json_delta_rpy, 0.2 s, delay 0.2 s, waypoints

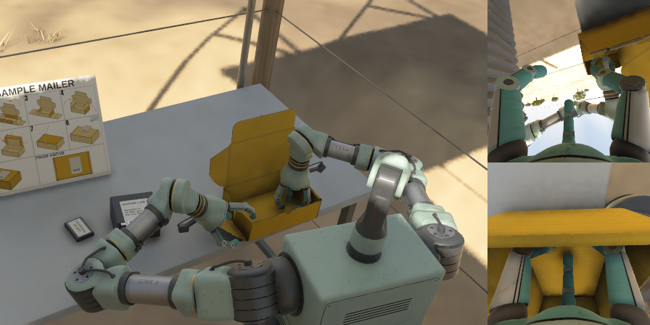R 564 -151 17, 1 0 -100, -93 37 -1, 30, tips 0 -22 146, 21 11 146, -21 10 146. L 415 83 126, 6 -77 -63, 96 23 -18, 77, tips 0 47 147, 40 -23 147, -40 -23 147. Base. Camera -678 631 1291, 71 -35 -62, -35 -93 12

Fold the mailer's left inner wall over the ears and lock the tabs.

{"right": {"position": {"x": -1.7, "y": -0.9, "z": -16.7}, "rotation": {"roll": 0.0, "pitch": 0.3, "yaw": 0.6}, "grip": 0.26, "thumb": {"thumb_x": 0.0, "thumb_y": -1.4, "thumb_z": 0.9}, "index": {"index_x": 2.0, "index_y": 2.4, "index_z": 3.7}, "middle": {"middle_x": -2.0, "middle_y": 4.5, "middle_z": 2.0}}, "left": {"position": {"x": -35.5, "y": 31.4, "z": -18.0}, "rotation": {"roll": -4.5, "pitch": -1.1, "yaw": -2.0}, "grip": 0.55, "thumb": {"thumb_x": 0.0, "thumb_y": 0.2, "thumb_z": 0.0}, "index": {"index_x": 0.3, "index_y": -0.2, "index_z": 0.0}, "middle": {"middle_x": -0.3, "middle_y": -0.1, "middle_z": 0.0}}, "base": {"forward": 0.2, "left": 0.1, "turn_left": 0.0}}
